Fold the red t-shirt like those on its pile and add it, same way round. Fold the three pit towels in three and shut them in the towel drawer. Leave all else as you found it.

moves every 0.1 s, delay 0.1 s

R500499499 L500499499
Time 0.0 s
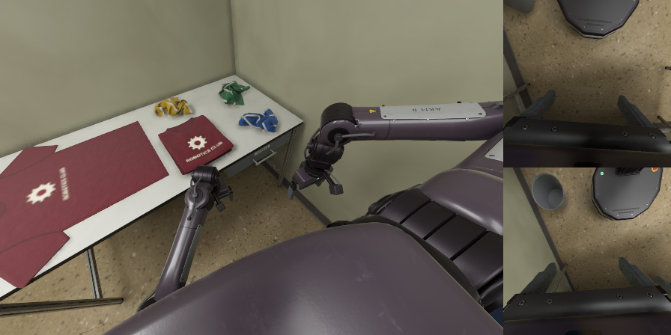C554 R547636321500600500410500456110e611541298 L464668320500600500410500456110e451624231 E475554

E509499
E533497
R500499498 E566494
E598491
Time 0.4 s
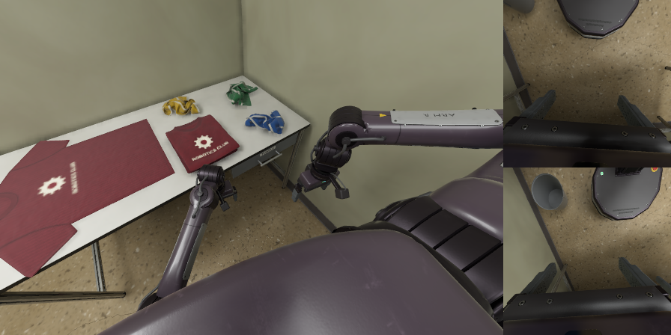C553 R557636314500600500405500467110e619541284 L475668323500600500405500467110e451624237 E481553

E620488
E629487
E623488
E602490
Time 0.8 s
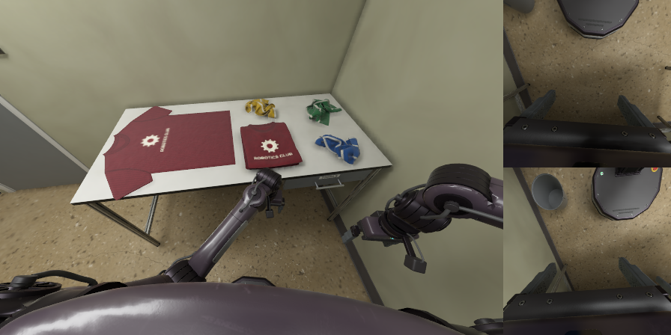C551 R590637279500600500401500514110e631542224 L520669324500600500401500513110e460625258 E508550

E569493
hold
hold
hold
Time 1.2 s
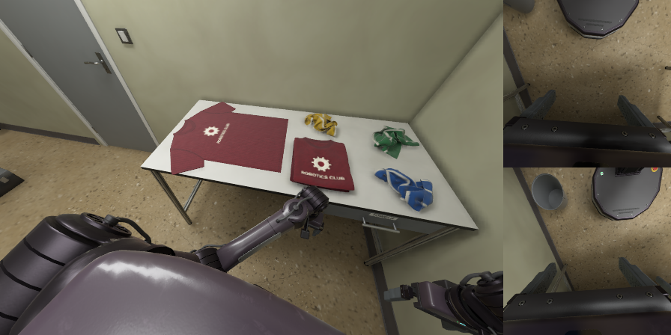C549 R600638250500600500409500542110e624543186 L548670314500600500409500542110e470626268 E525549

hold
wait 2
L498498501501501499495
L497491510506505498500
L495484519511509497489
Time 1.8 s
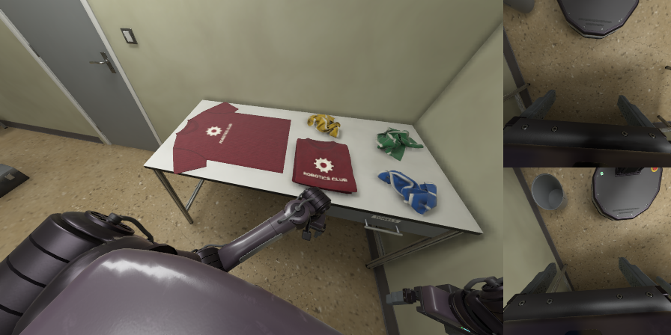C549 R601638249500600500410500543110e623543185 L548669314500600501410500544110e470626268 E526549

L494480523513510496500
L495480523513511496484
L495480523514511496500
L496479523514511496494
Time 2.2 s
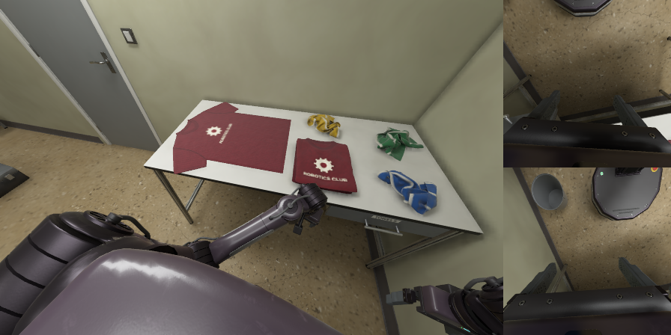C549 R601638249500600500410500543110e623543185 L547661324508598521419494558094e461626275 E526549

L496479523513511496500
L493480523513511497497
L484484523510512500500
L475488523506514504496
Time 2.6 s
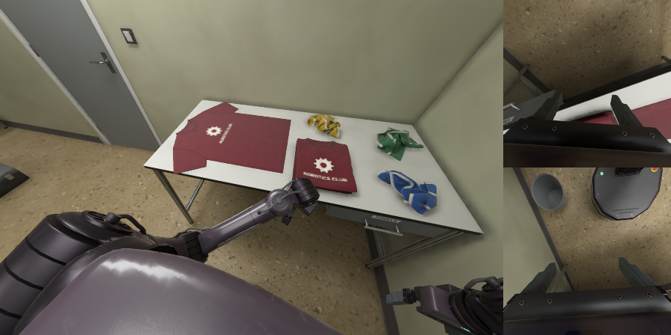C549 R601638249500600500410500543110e623543185 L544652335517591538429485569085e453626280 E526549

L470490522505516506500
L469490522505516506496
L469491523505515507500
L469491523504515507496
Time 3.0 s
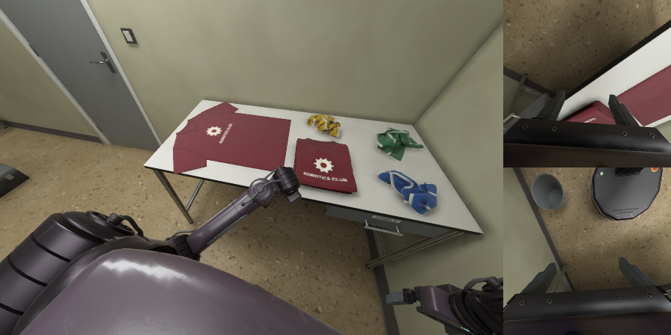C549 R601638249500600500410500543110e623543185 L533648344519590540447475581077e450627276 E526549

L469490523504515507500
L469490523505515507497
L469491523505516507500
L469491523505516507496
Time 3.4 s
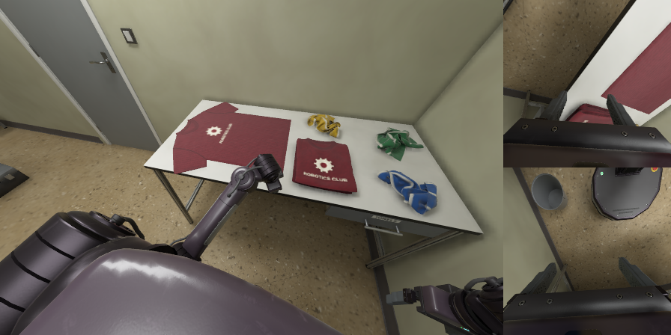C549 R601638249500600500410500543110e623543185 L518643355519589542474463589070e454628270 E526549

L469490523505515507500
L469490523505515507496
L469491522505515507500
L469490522505515507497
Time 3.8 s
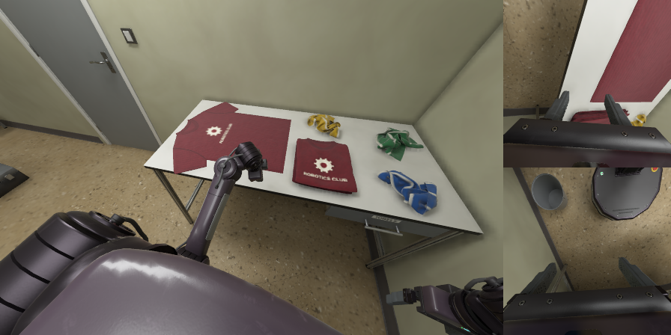C549 R601638249500600500410500543110e623543184 L505640366520588543500456590062e461628270 E526549

L469490523505515507500
L469491523504515507496
L469490523504516507500
L471491521505515506500
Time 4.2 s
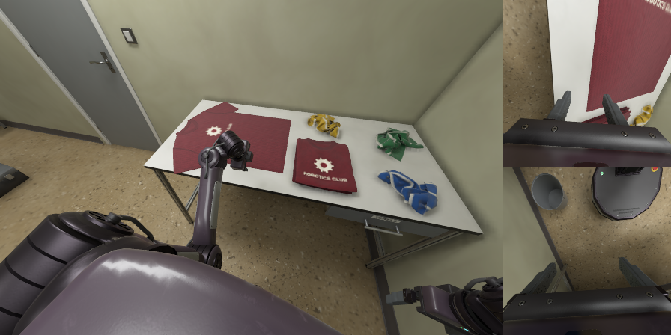C549 R601638249500600500410500543110e623543184 L493636374521587544523452585055e468625274 E526549

L482494512503508504500
L493498503501502502500
L498499499
hold
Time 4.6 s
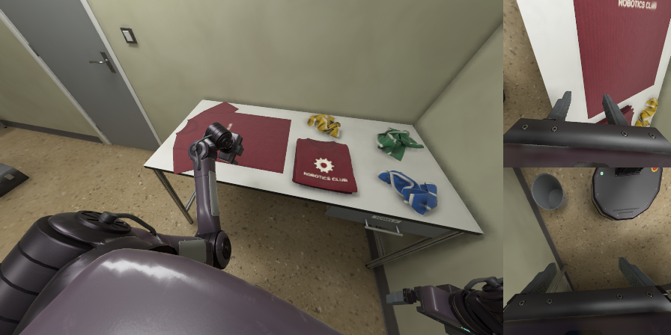C549 R601638249500600500410500543110e623543184 L485634380521587545537450578055e472623279 E526549

hold
hold
L498499500
L497499500
hold
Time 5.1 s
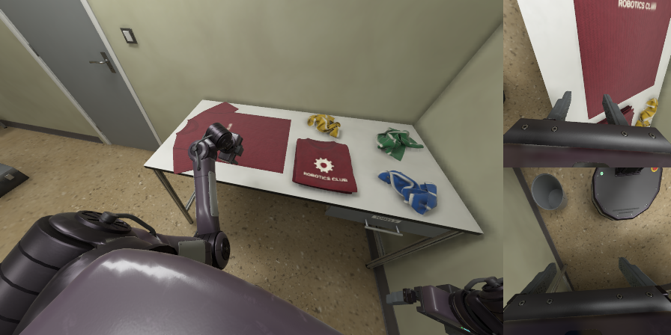C549 R601638249500600500410500543110e623543184 L485634380521587545537450578055e472623279 E526549

hold
L499499499
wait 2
R499499501501499500500
R499499504503497500500
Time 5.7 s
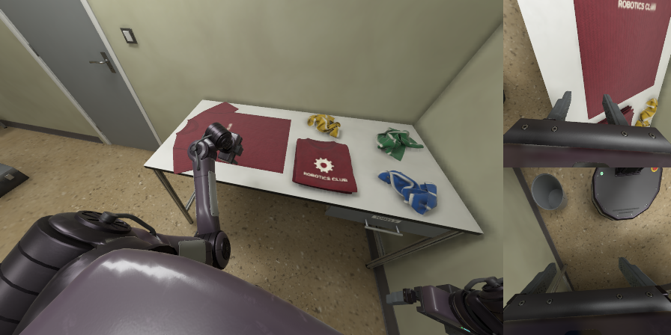C549 R601638250500600500409500543110e623543184 L485634380521587545537450578055e472623279 E526549

R499499508504496500500
R498499512505495500500
R498498516507493499500
R498497520509491499500e500515495
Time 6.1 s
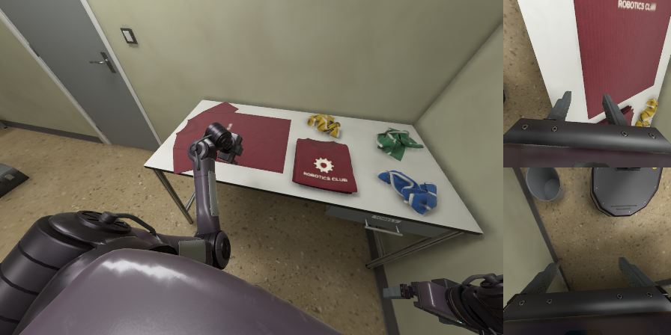C549 R600638255500600508406497535110e623545184 L485634380521587545537450578055e472623279 E526549

R498496524511489499500e500521492
R500495526512488498500e499518494
R500493529514488497500e498516496
R500490533515487495500e497518494
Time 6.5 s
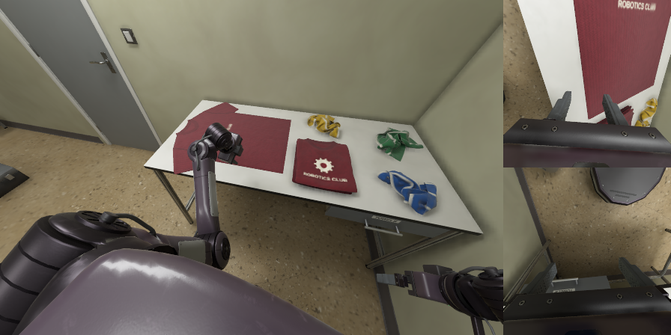C549 R600637266499597523402495519110e623552182 L485634380521587545537450578055e472623279 E526549

R502487535516487494500e497520495
R504485536516487492500e497522496
R506482536517487490500e495525497
R508478536518487488500e493528495
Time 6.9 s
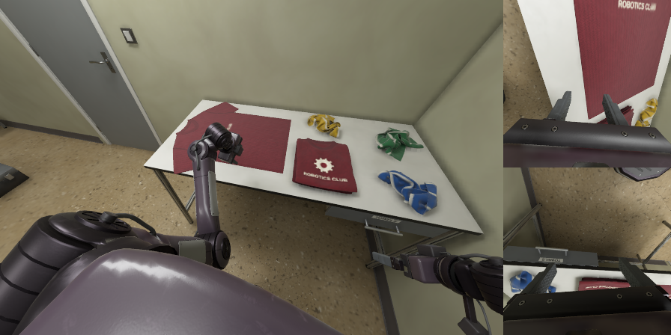C549 R602630284502587549400505496110e622563179 L485634380521587545537450578055e472623279 E526549

R510476535517489486500e494528496
R513473534517491484500e492530499
R516470532516492483500e491532498
R520469529515494481500e489532501
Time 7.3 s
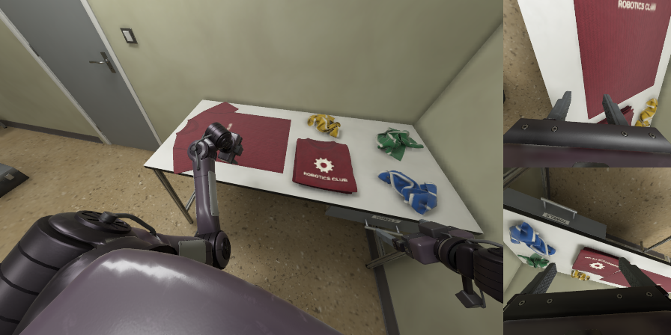C549 R608618299511570570406530485110e618577178 L485634380521587545537450578055e472623279 E526549

R522468525514496480500e487533503
R524468520512498479500e485534504
R527469515509501479500e485533506
R529471511507503479500e484532509
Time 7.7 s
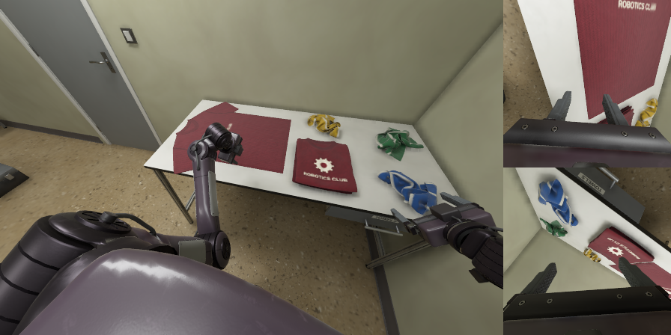C549 R620605309528551582420560490110e612591179 L485634380521587545537450578055e472623279 E526549

R530473506505505479500e482532510
R531477500502506481500e480532512
R531481496498507482500e480530514
R530487492496508484500e479528516
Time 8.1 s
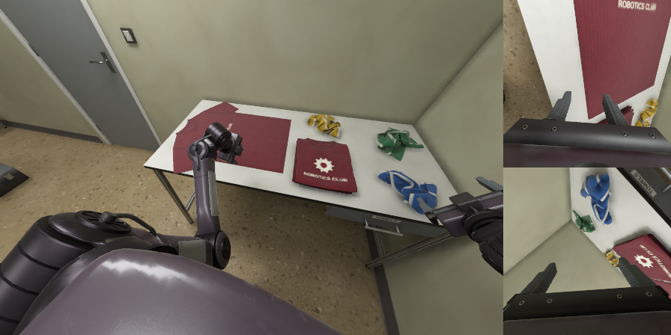C549 R634595310547538580441580497110e603604184 L485634380521587545537450578055e472623279 E526549

R528492489494509486500e478526516
R525498487491508489500e478524518
R522502485489507491500e478521519
R518506485488506493500e478519519
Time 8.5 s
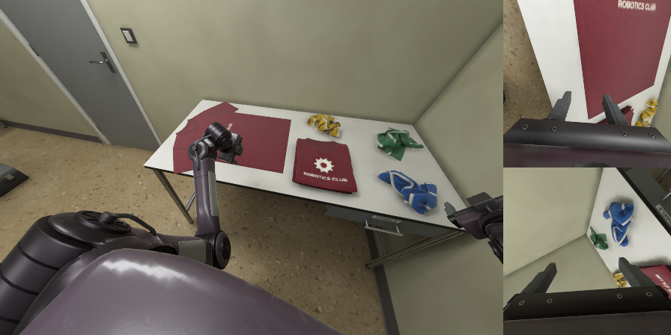C549 R645594306561537570454588494110e595613189 L485634380521587545537450578055e472623279 E526549

R515513485486505496500e478517520
R511519486485503499500e479515521
R506526490484501502500e479513523
R501530495484499504500e479512526
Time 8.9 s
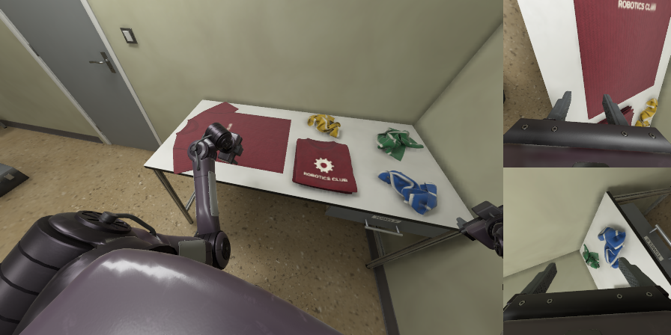C549 R651601300566548557456587477110e584622198 L485634380521587545537450578055e472623279 E526549

R495533500484496506500e479509527
R489533503485493507500e480507527
R484530505487491507500e481505525
R481527506488490507500e482503524
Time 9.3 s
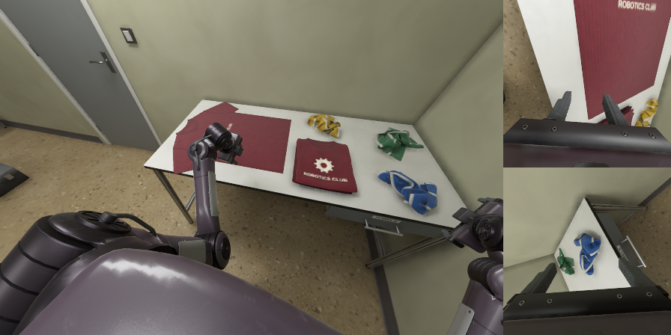C549 R647617301555568548451573452110e571627213 L485634380521587545537450578055e472623279 E526549

R479525508489489507500
R477522509491488507500
R477519509493489507500
R477515510494489507500
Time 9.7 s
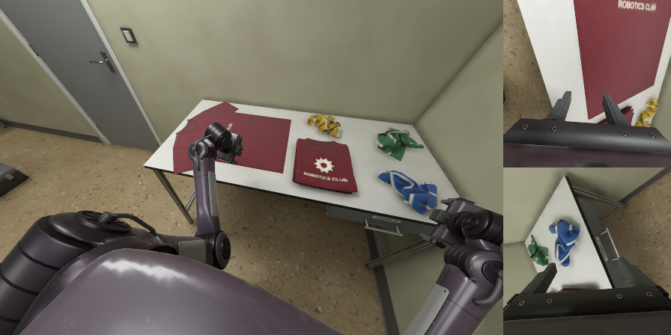C549 R639627304540579546454561436110e565627220 L485634380521587545537450578055e472623279 E526549

R479512509495489506500
R481510508496491504500
R483508506497492503500e494499507
R487505504498494503500e495498506
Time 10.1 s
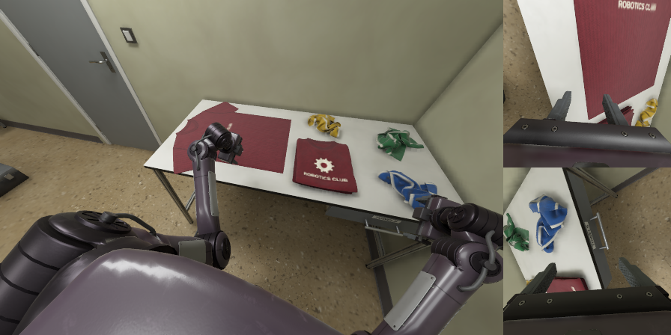C549 R630633309526586545461552424110e557627227 L485634380521587545537450578055e472623279 E526549

R490503503499496503500e497498506
R494502502500497502500
hold
hold
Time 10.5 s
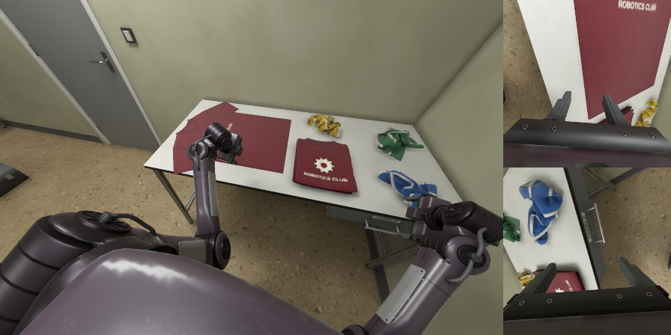C549 R627634310521587545463550422110e556626229 L485634380521587545537450578055e472623279 E526549

hold
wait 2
R499498498
hold
hold
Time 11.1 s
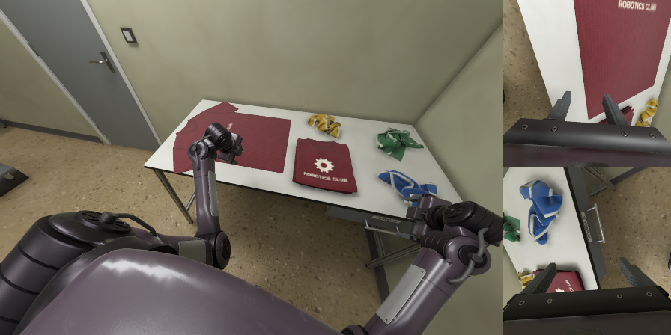C549 R627634310521587545463550422110e556626229 L485634380521587545537450578055e472623279 E526549

hold
B501501500
B504504502
B509510504
B515516505
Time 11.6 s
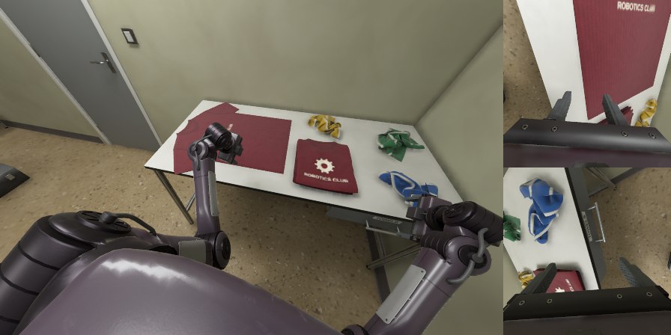C549 R627634310521586546463550422110e555626230 L485633380521587545537450578055e472623279 E526549

B521521507
B526526510
B530531512
B534536513
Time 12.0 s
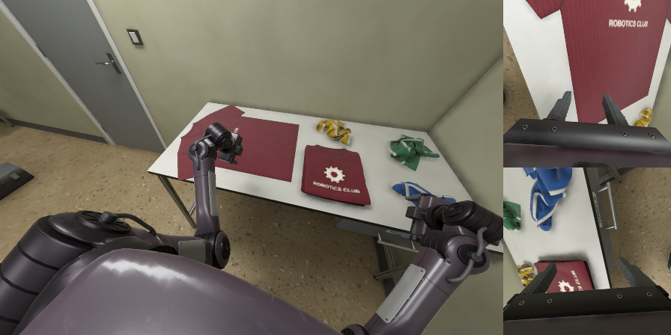C549 R627634310521587545463550422110e555626230 L485634380521587545537450578055e472623280 E526549

B538539514
B541542515
B544546516
B546548517
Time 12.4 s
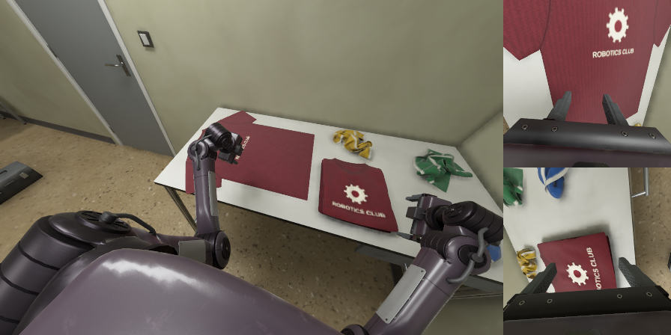C549 R627634310521587545463550422110e555626230 L485634380521587545537450578055e472623280 E526549

B547549518
B548550518
B548550518
B548550518
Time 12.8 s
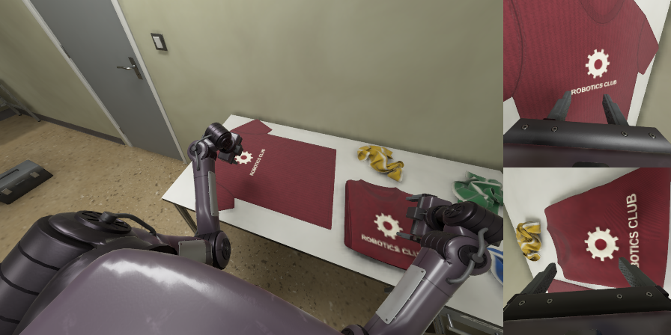C549 R627634310521587545463550422110e555626229 L485634380521587545537450578055e472623279 E526549

B547549517
B545547516
B542544516
B540541515
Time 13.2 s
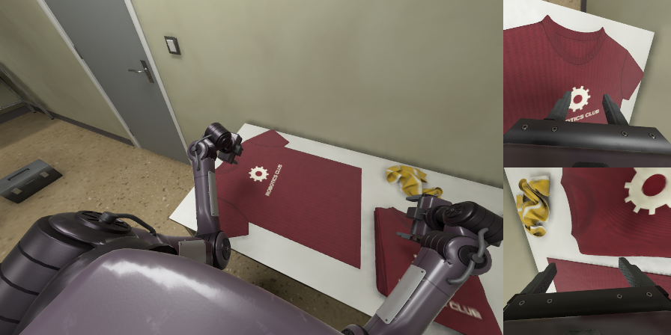C549 R627634310521587545463550422110e557626225 L485634380521587545537450578055e474623275 E526549

B536537514
R501500498500500500500 B532533512
B528529510
B523524509
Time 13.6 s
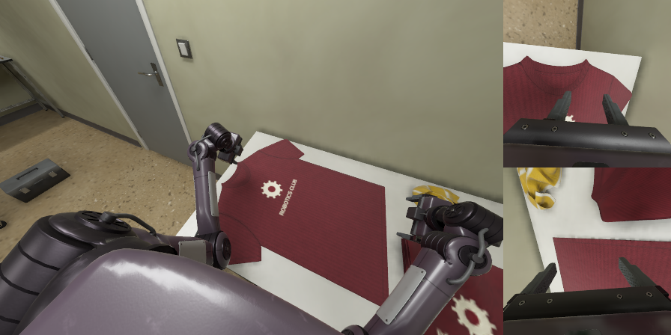C549 R627634309521587545463550422110e556626228 L485634379521587545537450578055e473623278 E526549

B518519507
B513513505
B507507502
hold
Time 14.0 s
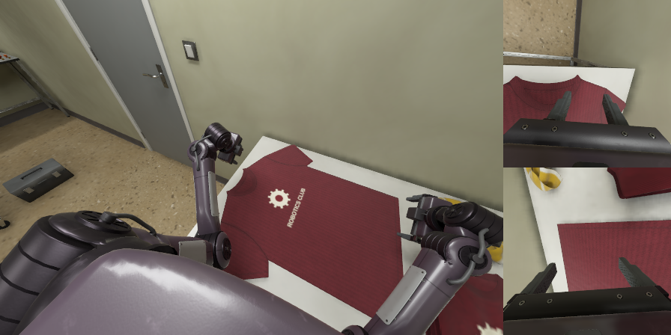C549 R627634309521587545463550422110e556626228 L485634379521587545537450578055e473623278 E526549

hold
hold
hold
hold
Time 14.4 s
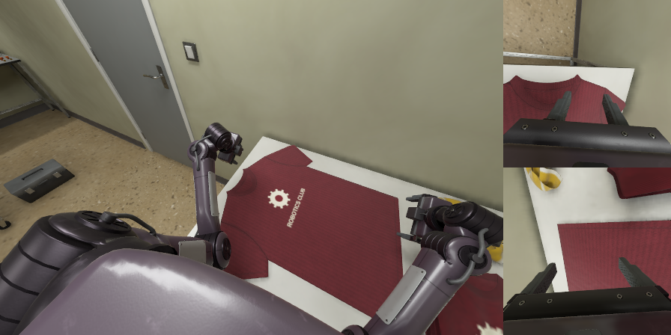C549 R627634310521587545463550422110e555626230 L485634380521587545537450578055e472623279 E526549

hold
hold
hold
E494502
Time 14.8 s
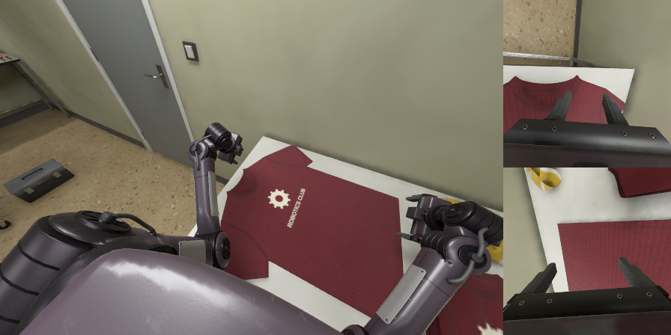C549 R627634310521587545463550422110e556626229 L485634380521587545537450578055e472623279 E526549

E473509
E443519
E418527
E411530
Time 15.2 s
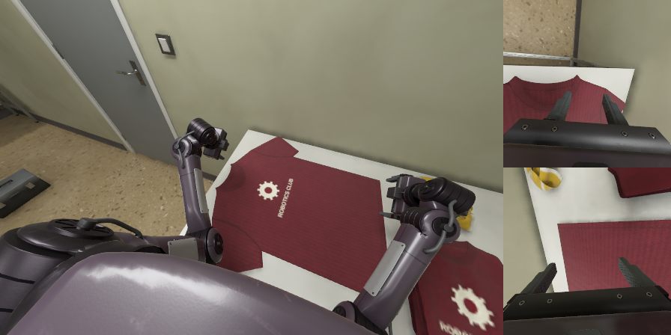C553 R609633334512587548479550416110e555625241 L456632375512587548521450584055e463621273 E515552

E427525
hold
hold
hold
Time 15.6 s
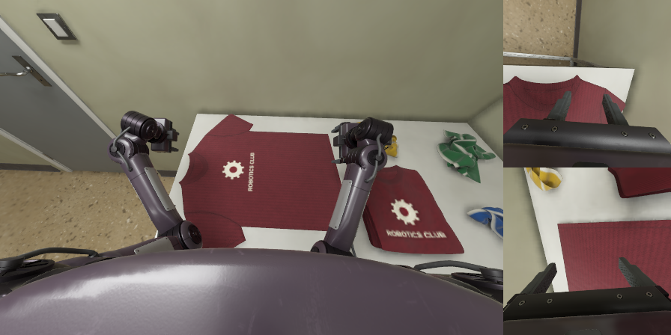C557 R580631358500587550500550413110e550623255 L421631360500587550500450587055e453620264 E500557

hold
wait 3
R500501499 L500501499
R500507499e501507502 L500506499e497507501
R500515499e501516502 L500514499e498516501
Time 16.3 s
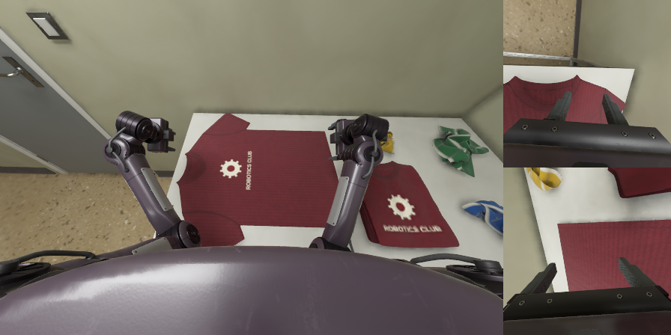C558 R579631359500587550501550413110e550624255 L421631360499587550499450587055e453621263 E500557

R500521499e501521501 L500521499e497521500
R500523500e501521500 L500524499e495522498
R500523499e501520500 L500523499e494521498
R500519499e501519501 L500519499e497520501
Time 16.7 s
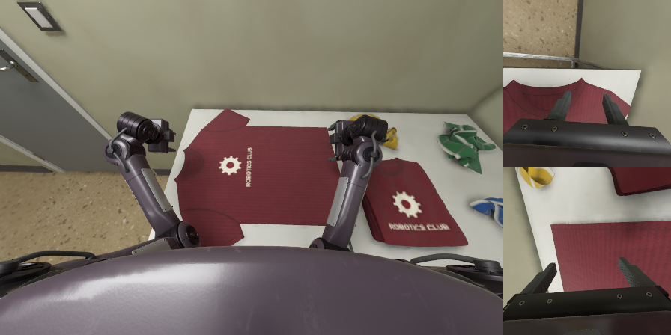C558 R579632359499587550501550413110e550624254 L421632360499587550499450587055e452621262 E500557

R500511499e502518504 L500511499e502517505
R500503499 L500503499
hold
hold
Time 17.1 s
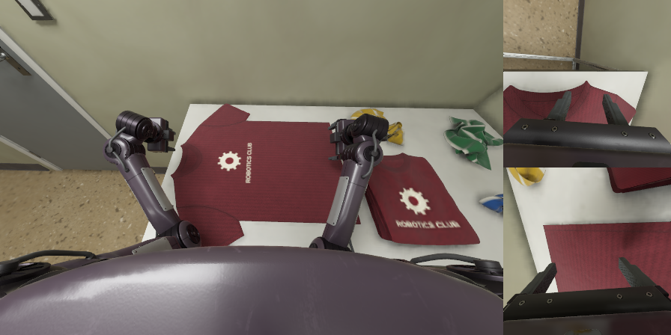C558 R579630359499587550501550413110e550623255 L421630360499587550499450587055e453619263 E500557

hold
hold
R504506508495500500490 L504505508495500500500
R507511516490500500480 L509511516490500500497
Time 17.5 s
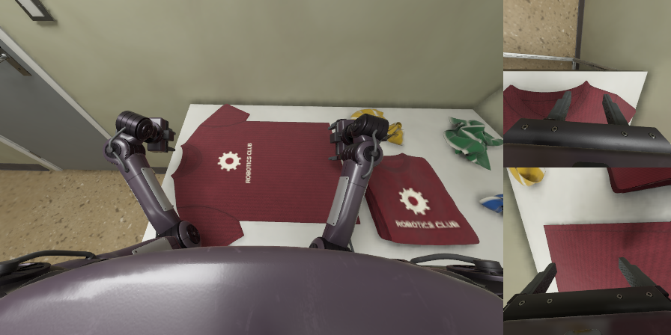C558 R579631359500587550501550413110e550623255 L421631360499587550499450587055e453620263 E500557

R509513520489500500500 L510513520489500500500
R509513519489500500477 L510512519489500500500
R509511517489501500500 L510511517489501500500
R508510517489501500489 L510511516489501500500
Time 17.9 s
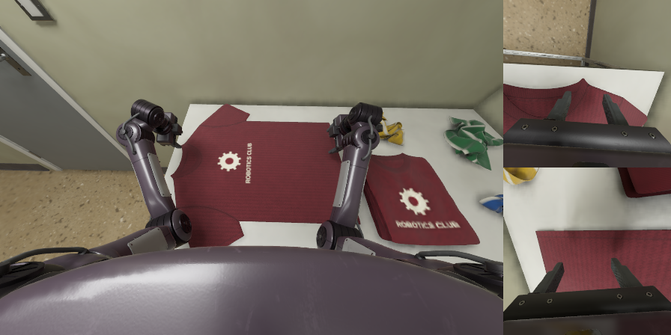C558 R583637368500594533500533406080e560617269 L425637369500594533499467594052e445614274 E500557

R508511518489500500500 L509511517490500500500
R509511519490500500491 L509511518490500500500
R508511518490500500500 L510511518489500500500
R508511518489500500489 L510511517489501500500
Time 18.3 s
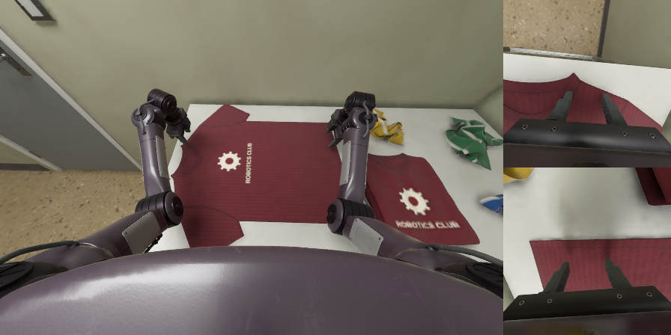C558 R586643376500599516500516401060e566608283 L429642377500599516500484599052e439605285 E500557

R509510518489500500500 L510510517489501500497
R508509516490500500500 L509509516490500500500
R505505508494500500500 L504505508
L501501500499500500500
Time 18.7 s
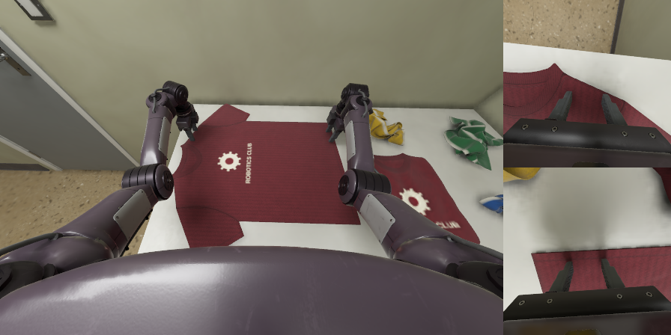C558 R590647384500600500500500400049e571593295 L433647385500600500500500600049e436591296 E500557

hold
hold
hold
hold
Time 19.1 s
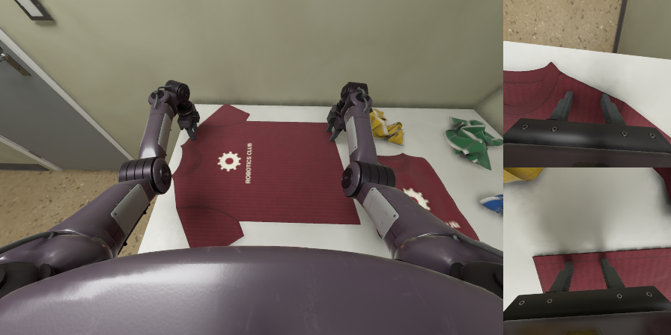C558 R590647384500600500500500400049e571593295 L433647385500600500500500600049e436592296 E500557

hold
hold
hold
R499499498
hold
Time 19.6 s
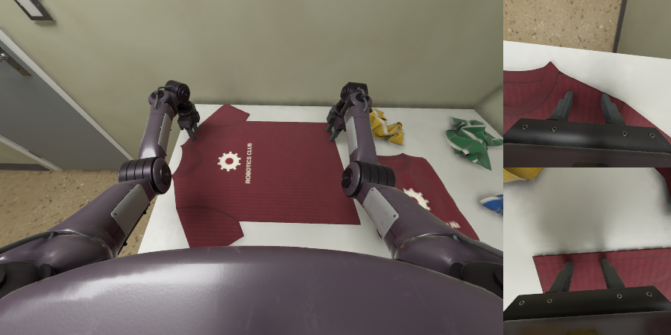C558 R590647384500600500500500400049e571593295 L433647385500600500500500600049e436592296 E500557

L501499498
R499499498 L502498497
hold
hold
R499499498
